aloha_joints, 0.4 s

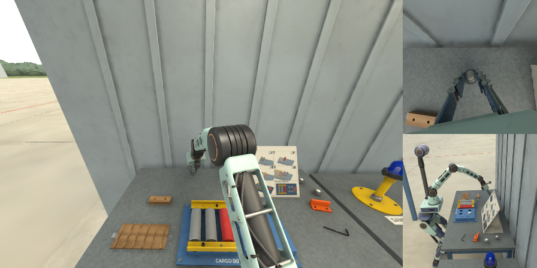R joints -15 42 0 82 2 27 -2, 716 187 97, 46 14 -88, 28 -96 0, 31. Torso joints 301. Base. Camera 13 135 664, 91 0 -41, 0 -100 0
[-0.260, 0.738, 0.000, 1.428, 0.029, 0.475, -0.043, 0.23, 0.301, 0.000, 0.000, 0.000]

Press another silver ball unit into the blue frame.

[-0.305, 0.494, 0.021, 1.727, 0.019, 0.425, -0.040, 0.00, 0.301, 0.000, 0.000, 0.000]
